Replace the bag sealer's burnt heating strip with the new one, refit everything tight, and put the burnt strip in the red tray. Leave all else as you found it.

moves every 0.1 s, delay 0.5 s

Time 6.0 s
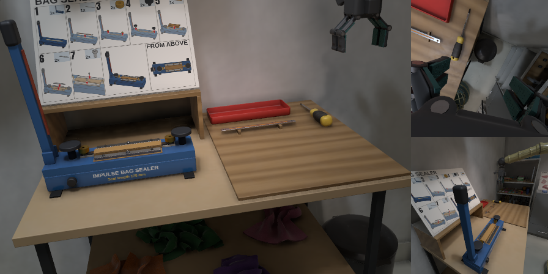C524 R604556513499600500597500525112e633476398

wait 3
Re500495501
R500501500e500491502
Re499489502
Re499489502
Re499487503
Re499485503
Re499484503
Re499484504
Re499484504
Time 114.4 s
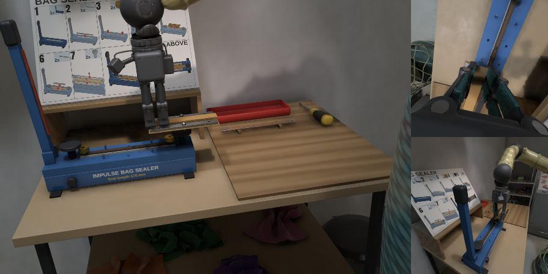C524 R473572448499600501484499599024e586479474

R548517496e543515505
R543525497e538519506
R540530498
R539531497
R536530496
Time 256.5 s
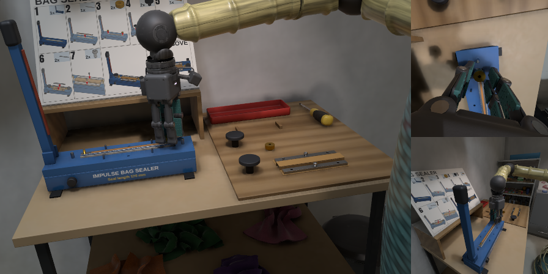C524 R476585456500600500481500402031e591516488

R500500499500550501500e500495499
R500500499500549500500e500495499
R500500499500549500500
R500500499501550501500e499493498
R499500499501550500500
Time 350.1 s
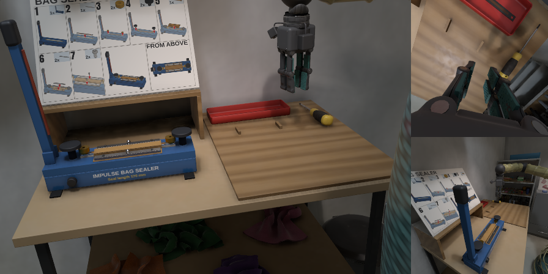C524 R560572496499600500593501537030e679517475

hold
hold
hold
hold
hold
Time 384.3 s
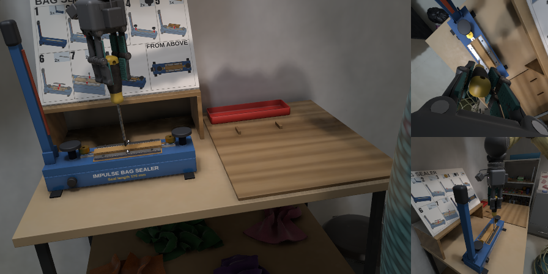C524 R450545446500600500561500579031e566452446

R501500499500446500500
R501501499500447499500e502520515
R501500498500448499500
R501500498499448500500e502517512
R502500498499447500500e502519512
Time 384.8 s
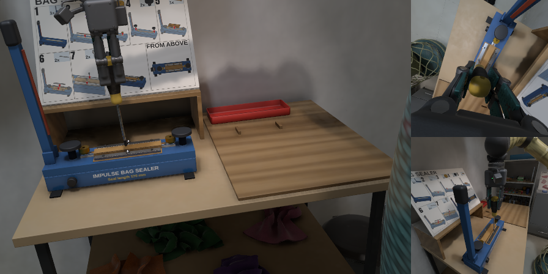C524 R450546445500600500461500592031e568464457

R502500499500446500500
R501500500500447500500e501517510
R501499499500449499500
R502500500500450499500e500517509
R502500500500449500500
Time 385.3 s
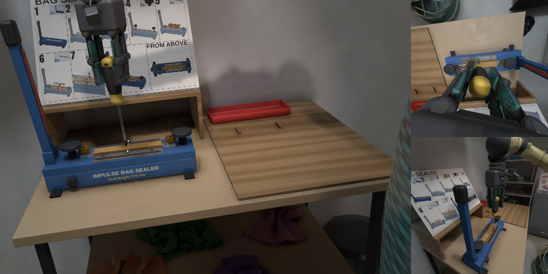C524 R451546444500600500401500515031e569474465

R501500500499449500500e500515507
R501500500500459499500
R500500500500480499500
R500499499500494500500
hold
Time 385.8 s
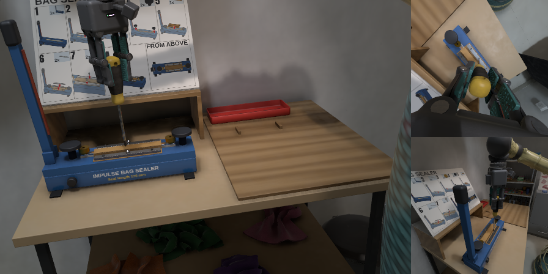C524 R452546444500600500435500424031e569484471

R500500500
hold
hold
R500503500
R500507502
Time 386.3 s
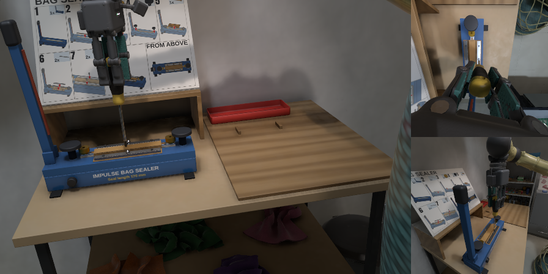C524 R452546445500600500487500401031e569488473

R500507502e500506503
R500506500500501500500e500504502
R500505499500505500500e500502501
R500507499500512500500e499501500
R499507499500528500500e499496498
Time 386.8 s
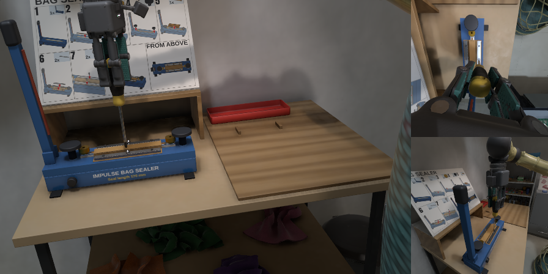C524 R452547445500600500487500401031e569488473

R498508499500543500500e499491495
R498508499500550500500e499489494
R498508500500551500500e499489494
R498508500500551501500e499488494
R497508500500552501500e499487493
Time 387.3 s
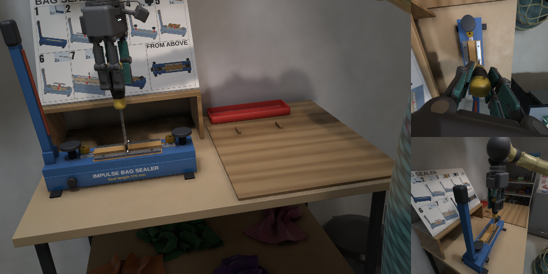C524 R452548445500600500472500404031e569489473

R497508501500554501500e499486492
R497508501500554501500e499486491
R497508501501554501500e499486491
R497508501501554501500e499484490
R497508502501553501500e499483489
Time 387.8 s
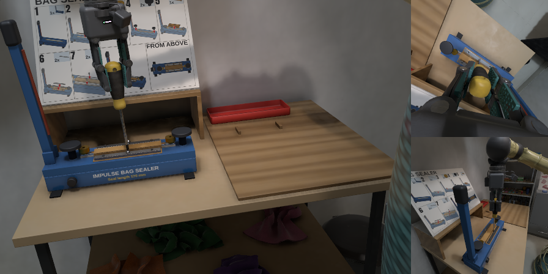C524 R452548445500600500406501466031e569482469

R498508502502553501500e499483488
R498508502502554501500e499482487
R499508503502555501500e498480484
R499508503502555501500e497480482
R500508502502556501500e497479481
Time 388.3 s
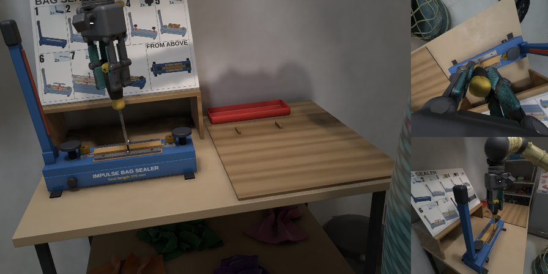C524 R450548445501600499422502563031e567473464

R501508502502556500500e496478479
R501508502501557500500e495478478
R502508501501557500500e493478475
R502508500501557500500e492478473
R503508500501558500500e491479470
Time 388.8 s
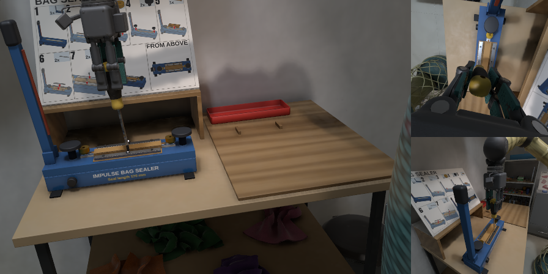C524 R450548446500600499514501599031e566462456

R503508499500558499500e489480468
R502508499500559499500e487480466
R502508499500559499500e485482464
R502508499500559499500e484484462
R502508498500559499500e482486460
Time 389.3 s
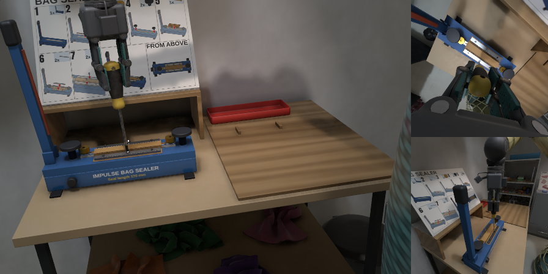C524 R451548447499600500594501535031e564450443

R502508498500559499500e480488458
R502507498500559499500e478491456
R502507498500559499500e477494456
R501507498500550498500e478497461
R501507498500528498500e483500473
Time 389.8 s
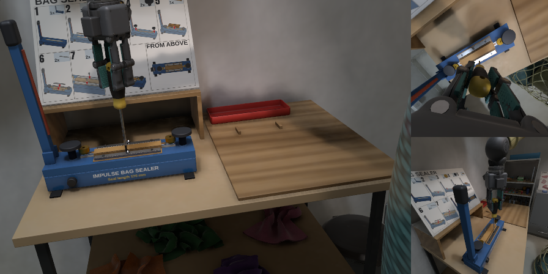C524 R452549446499600500572501431031e559439424

Re489501486
R501507500
hold
hold
hold
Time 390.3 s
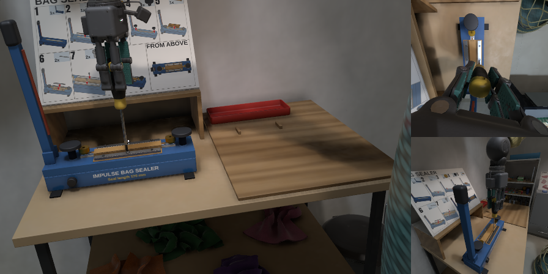C524 R452549445499600500481500402031e550433402

R499503499
R497499499500499499500
R498494500500495499500
R499490500500488500500
R500490500500469500500
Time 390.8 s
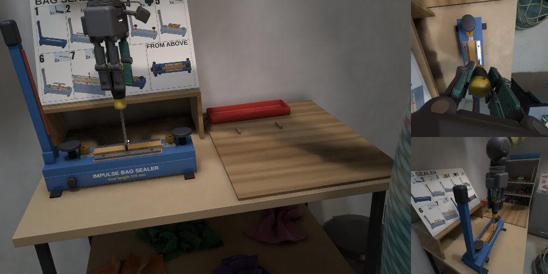C524 R452549445499600500478500402031e548433398

R500495500500451500500e519503536
R499499500499444500500e521507545
R499500501499442500500
R498500500499442500500e516513542
R499500499499443500500
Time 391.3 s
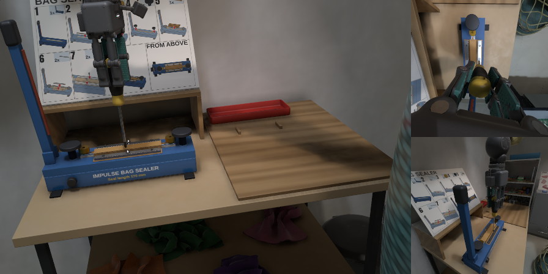C524 R451546445500600500494500400031e548433399

R499500500499443500500e514518539
R499501500500442500500
R499501500500442500500e510521536
R499500499499441499500
R499500500499442499500e507523531
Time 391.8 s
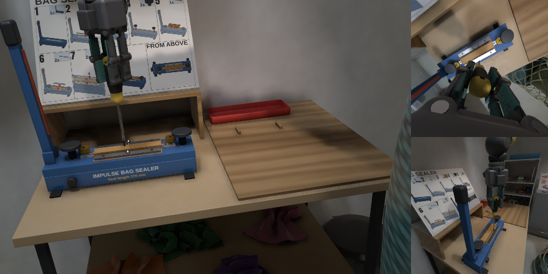C524 R451545445500600500586500448031e558437420

R499501500500444500500
R499501499500445500500e505523526
R499500499499445500500
R499500500499445500500e504523522
R500500499500445500500
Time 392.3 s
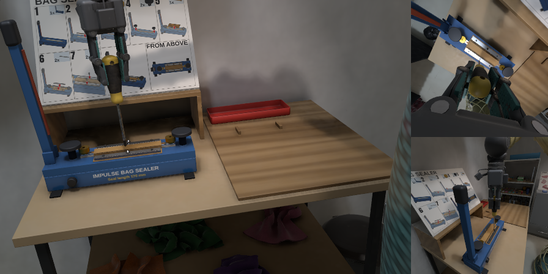C524 R450545446500600500584500554031e564448440

R501500498500445500500e503521518
R501500498500446499500
R501501500500447499500e501521516
R500500499499447500500
R501500499499447500500e502518513
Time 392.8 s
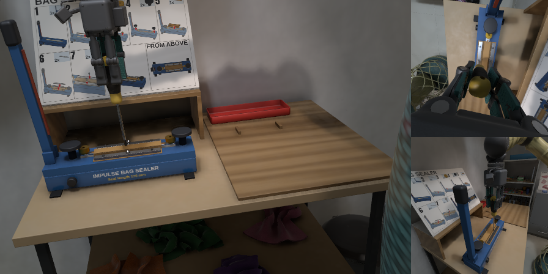C524 R450546446500600499493500600031e567460454

R501500499500447500500e501519512
R500501499500447500500
R501500499500448499500e500517510
R501499499500447500500
R501500499500448500500e500517509
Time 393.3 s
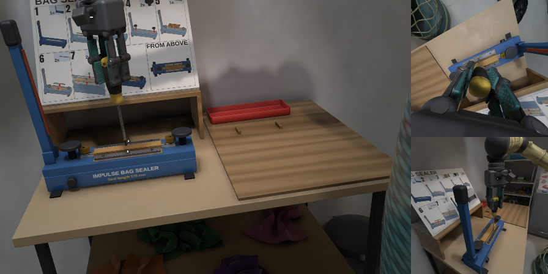C524 R450546445500600500411500546031e568471463

R501500499500449499500
R501501500500449499500e500516508
R500500500499449500500
R501500500499457500500e499513506
R500499500500477500500
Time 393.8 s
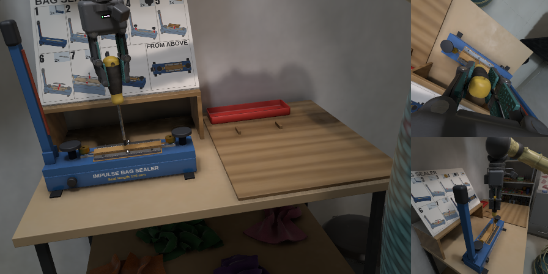C524 R451546445500600500414500448031e569480469

hold
hold
R500499499500500500500
hold
hold
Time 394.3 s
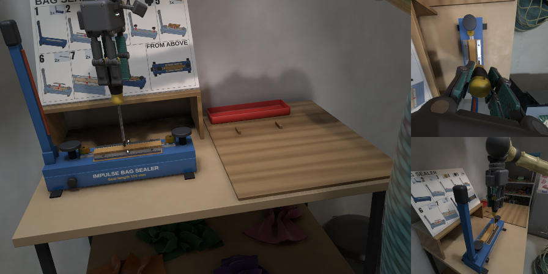C524 R452546445500600500485499401031e569489473

R502503499
R503506499500499499500
R502506499
R500505499500501500500
R500505499501505500500
R500505500501512500500
R499504500500528501500e501497499
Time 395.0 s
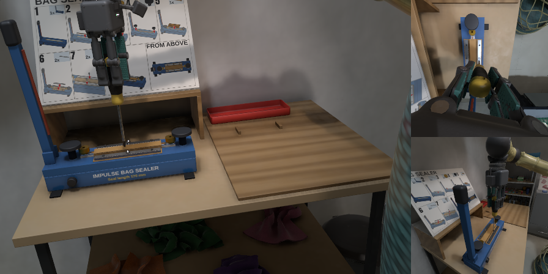C524 R452546445500600500486500401031e569489473

R499503500500543501500e501493497
R499502500501549501500
R499502500501551500500e500486493
R499503499501553500500
R499503500501553500500e499485492
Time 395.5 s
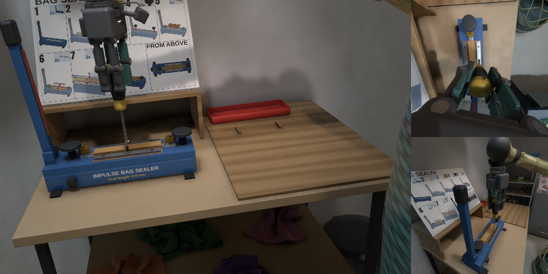C524 R452549445501600500478500402031e569489473

R499503500501553500500
R498503500501553500500e497484490
R498503500501552499500
R498503500501553500500e497483488
R498503501501553500500
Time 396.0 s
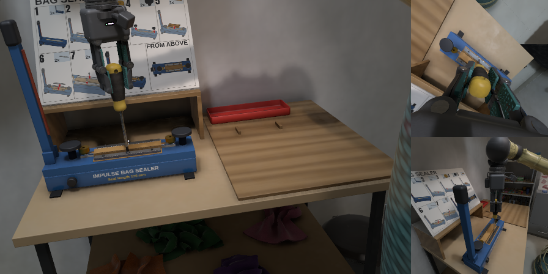C524 R452549445500600499409500458031e569482470

R498503501500553500500e496482486
R498503501500553500500
R499503501501553500500e496481485
R499503501501554500500
R500503501500555500500e496480482
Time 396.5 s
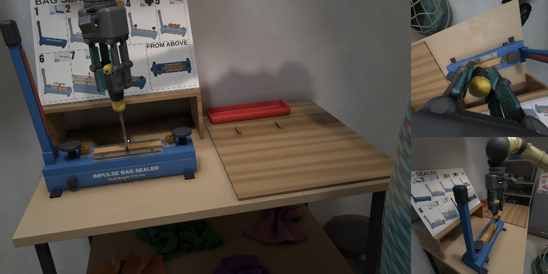C524 R451549445500600499416500555031e568473464

R501503501500556500500
R501503500500556500500e495479478
R501503500500557500500
R502503500500557499500e492479473
R502503499500558499500
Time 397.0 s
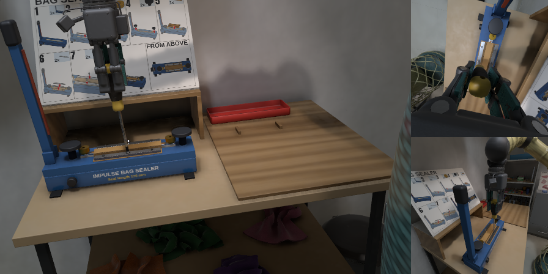C524 R450549445499600500503500600031e567462456

R502503499500545499500e492484476
R501503499500523499500
hold
hold
R500503500499516499500
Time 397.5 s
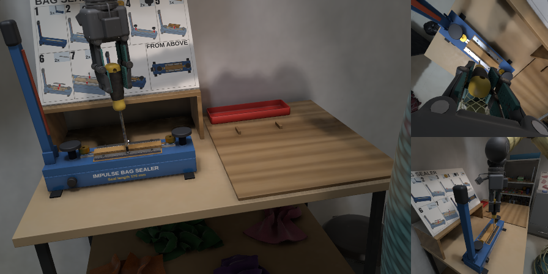C524 R451549446499600500590501544031e565450443

R500504500499531499500
R500504500500536499500e490490480
R501504499500534500500e492491481
R501504500500521500500e494494487
R500504500500509499500e496498494
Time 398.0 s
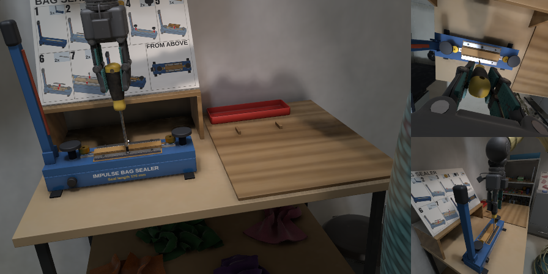C524 R451549446499600501600501505031e563445436

hold
hold
R501504499500517500500
R502504499500530500500
R501504499501523499500
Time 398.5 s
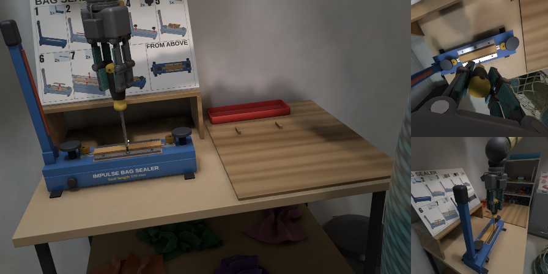C524 R452549446499600500589501455031e560441428

Re495500493
hold
hold
R501503500500501499500
R500503499500500499500
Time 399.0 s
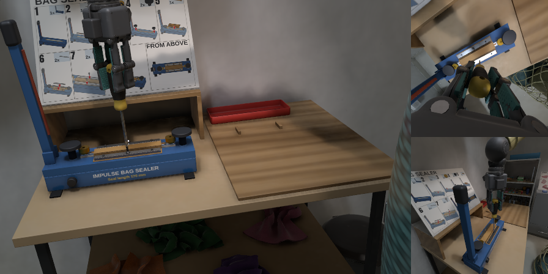C524 R452549446499600500577501436031e558438423

R500500500500497499500
R500498500500493499500
R500493501500488499500
R500489502500482499500
R499490504500471500500e509508521
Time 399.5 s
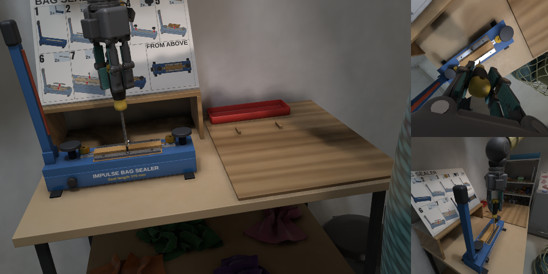C524 R452549446499600500573501432031e558438422

R498494508500461500500e511514530
R498498510499455500500e509518532
R497500510499452500500e508521532
R497500510500451500500e507523532
R497500511500451500500e506523529
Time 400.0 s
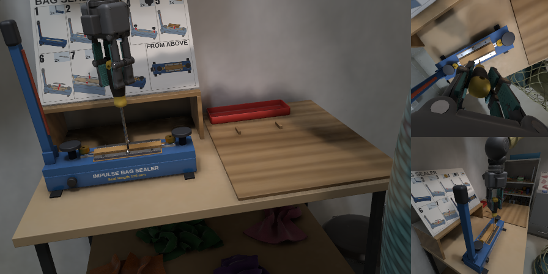C524 R452547446500600500584500446031e560439425

R497500511500450500500e505523527
R497499510500450500500e504523525
R497499509500453500500e503521521
R498500509500457500500e502519518
R498500507500468499500e501515513
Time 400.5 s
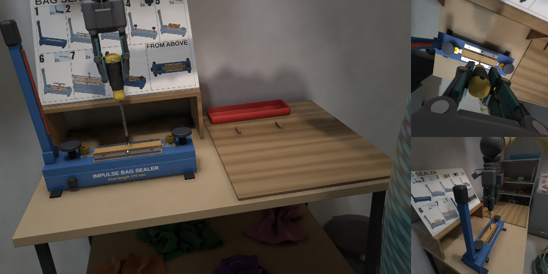C524 R450545452500600500596500528031e565449442

R499500504500480500500e500509508
R499500500500490500500
hold
hold
R500500500500500500500
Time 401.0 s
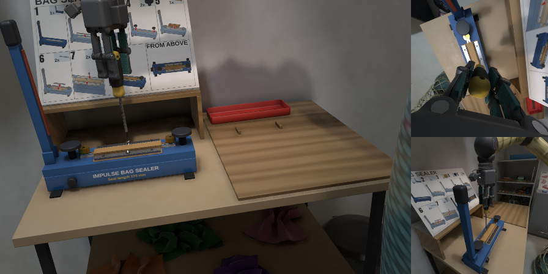C524 R449545457500600500536500593031e567461455

hold
hold
R500502499
R500505499
R500507499
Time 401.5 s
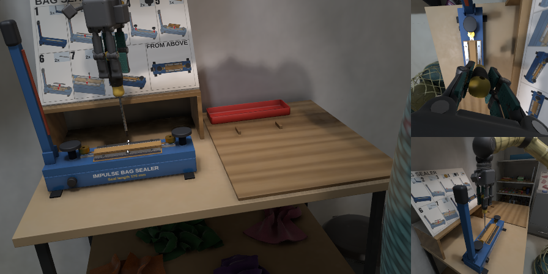C524 R449545459500600500518500598031e567463457

R500508499
R500507499
R500505499
hold
hold
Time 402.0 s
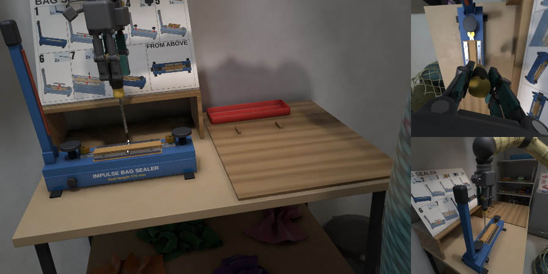C524 R449547459500600500518500598031e567464457

hold
R500505501500522500500
R500505501500544500500e495488487
R500505500500551500500e494485484
R500504500500552500500e493483482
R500504500500552500500e492483480
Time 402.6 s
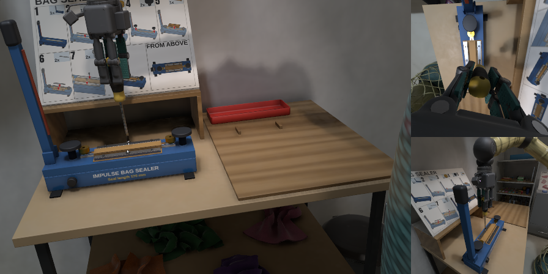C524 R449549458500600500518500598031e566464457

R500504500500552500500e491484478
R501504500500552500500e491484477
R501504500500552500500e490483476
R501504500500553500500e488484474
R501504500500552499500e487485471
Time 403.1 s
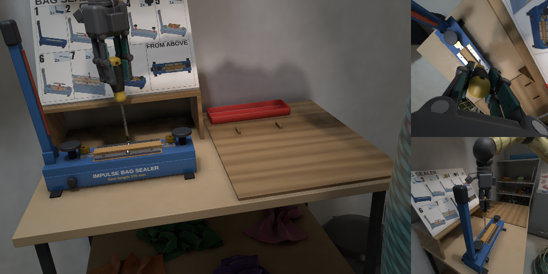C524 R449549459499600500579500562031e564457450

R502504499500551499500e486486470
R503504498500552499500e486486469
R503503498500553499500e484488467
R503503498500552498500
R503503497500552498500e480492465
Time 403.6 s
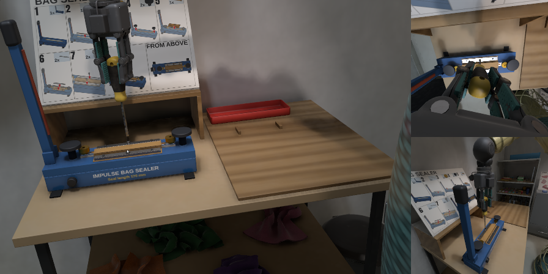C524 R449549459499600500594501467031e560447437

R503503496500549498500
R502503497500530498500
R501503499500511498500
hold
hold
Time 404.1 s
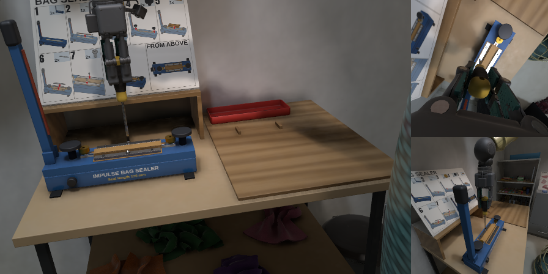C524 R450549459498600500525500403031e553440420

hold
hold
R499500500
R498496500499499499500e495501495
R499492500499495499500e495499491
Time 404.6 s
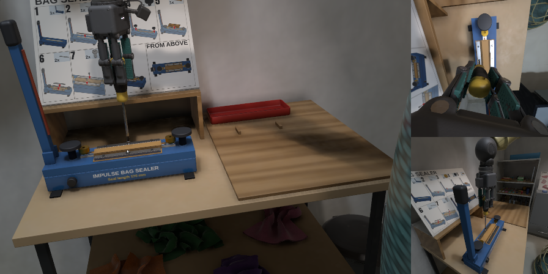C524 R451549458499600501478500402031e549438410

R499489499500487500500e501498498
R498491500501469500500e510500516
R498495502500451500500e516505531
R497499503499443500500e518509538
R497500501499442500500
